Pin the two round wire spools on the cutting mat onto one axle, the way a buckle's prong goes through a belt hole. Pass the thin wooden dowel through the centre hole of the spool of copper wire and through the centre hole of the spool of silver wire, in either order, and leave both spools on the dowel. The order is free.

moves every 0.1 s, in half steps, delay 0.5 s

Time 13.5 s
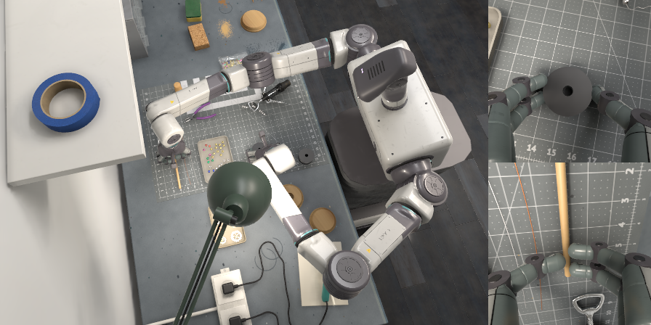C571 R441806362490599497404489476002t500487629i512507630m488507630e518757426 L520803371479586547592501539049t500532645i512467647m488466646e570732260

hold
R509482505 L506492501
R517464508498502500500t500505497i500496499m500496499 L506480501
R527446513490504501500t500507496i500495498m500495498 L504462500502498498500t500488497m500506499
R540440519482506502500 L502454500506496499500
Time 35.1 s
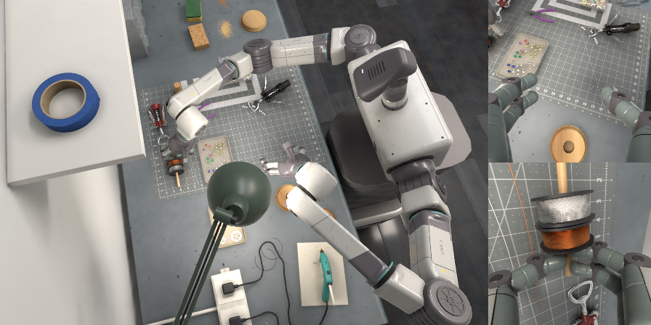C571 R441801363459590485412457480002t500488629i512507632m488507632e518766448 L531757348467575558587500550076t500547646i512455647m488454647e612710242

hold
hold
L502496504
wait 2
L502498502
hold
Rt500508494i500493495m500493496
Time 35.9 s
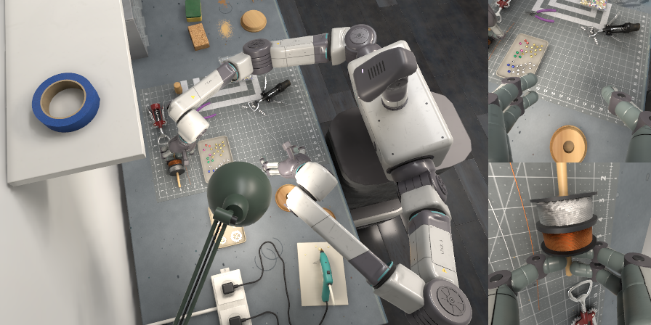C571 R441802362458590490413457478002t500488629i512507632m488507632e518765446 L531757348467575558587500550076t500547646i512455647m488454647e612710242

Rt500503499i500497499m500498499
Rt500499500i500501500m500501500
Rt500498500m500502500
Rt500498500i500503500m500503500
Rt500497500i500503500m500503500
Rt500494500i500508500m500507500
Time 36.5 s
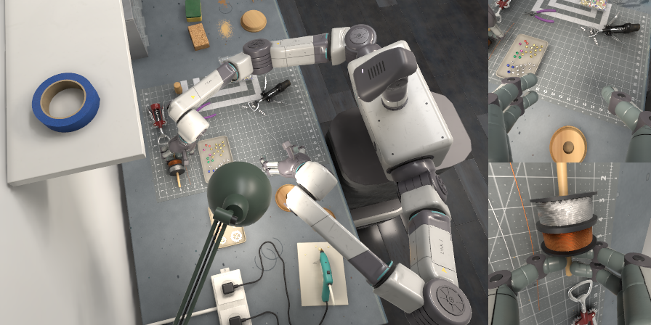C571 R441802363458590490413457478002t500488629i512507631m488507632e518765446 L531757348467575558587500550076t500547646i512455647m488454647e611709242

Rt500491500i500511499m500511499
Rt500493500
Rt500497500m500506499
hold
hold
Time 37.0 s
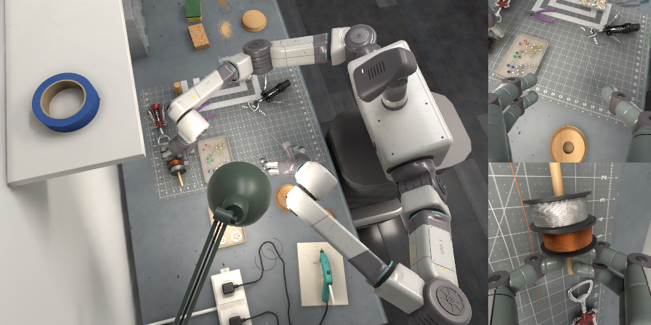C571 R441802363458590490413457478007t500486629i512510632m488510632e518765446 L531757348467575558587500550076t500547646i512455647m488454647e611709242

R502496502t500499500i500501500m500501500
R502486502t500493501i500507500m500507500e499504490
R502472504t500488501i500512501m500512501
R501460506t500486506i500516508m500517508
R503450510t500488508
R513438514t500493506
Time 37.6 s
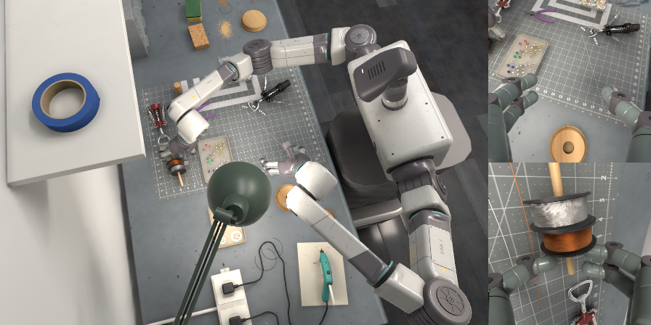C571 R441802363458590490413457478024t500479629i512520631m488520631e518765446 L531756348467575558587500550076t500547646i512455647m488454647e611709242

R524432515498500504500
R538432517497500506500
R546434519497500506500
R544442517498500504500
R539454515498500502500
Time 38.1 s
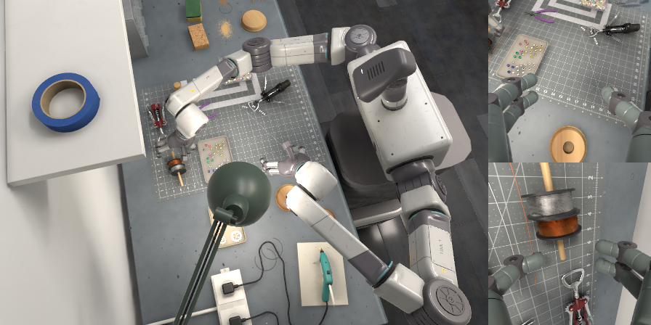C571 R441794364458590490413456478057t500463636i512537638m488537638e517763446 L531756348467575558587500550076t500547646i512455647m488454647e611710242

R531466512
R521476506500500502500e502502502
R512486503
hold
hold
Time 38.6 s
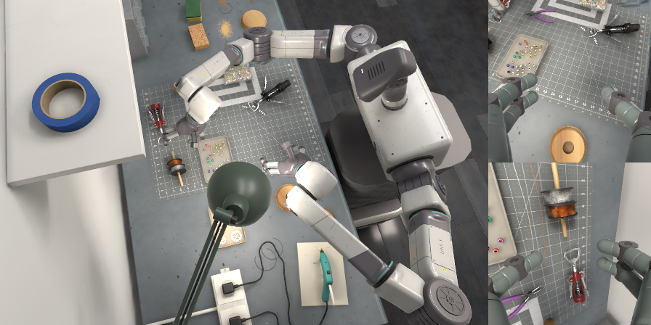C571 R451777368454588487415452479060t500461637i512538639m488539639e517759454 L531756348467575558587500550076t500547646i512455647m488454647e611710242

hold
hold
hold
hold
R500496500
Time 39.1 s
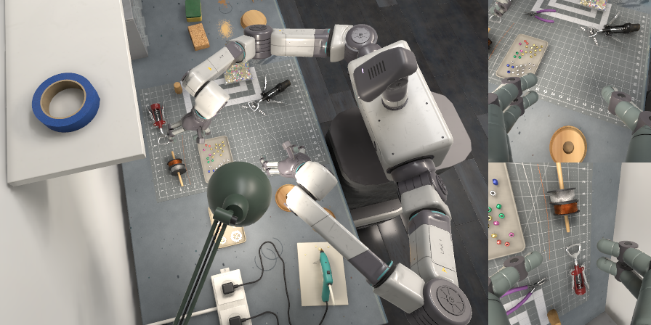C571 R454774369453587487415451479060t500461637i512538639m488539639e518758456 L531757348467575558587500550076t500547646i512455647m488454647e611709242

hold
hold
hold
hold
hold
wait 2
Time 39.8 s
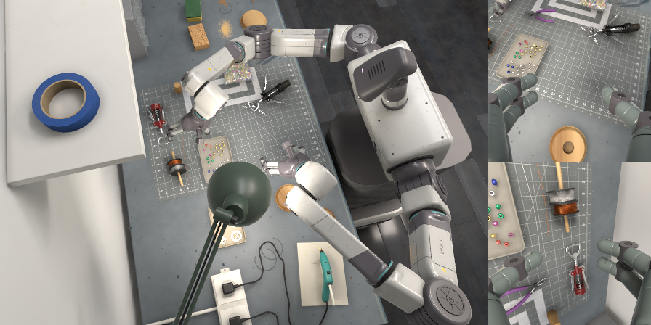C571 R454774369453587487415451479060t500461637i512538639m488539639e518758456 L531757348467575558587500550076t500547646i512455647m488454647e611709242

hold
hold
hold
hold
hold
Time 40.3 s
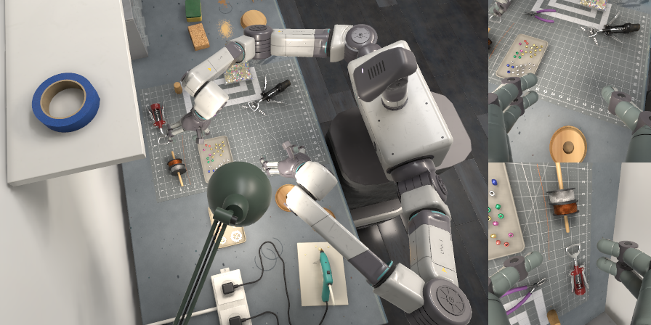C571 R454774369453587487415451479060t500461637i512538639m488539639e518758456 L531756348467575558587500550076t500547646i512455647m488454647e611709242

hold
hold
hold
hold
hold
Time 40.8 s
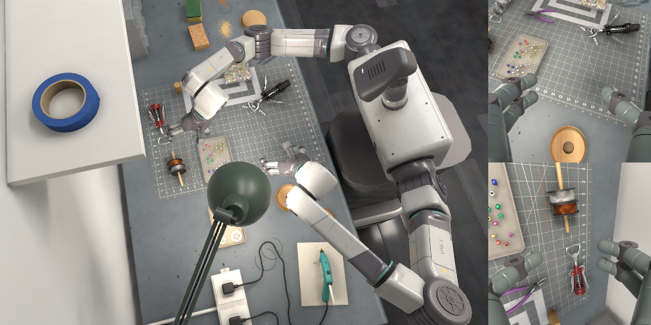C571 R454774369453587487415451479060t500461637i512538639m488539639e518758456 L531756348467575558587500550076t500547646i512455647m488454647e611709242

done
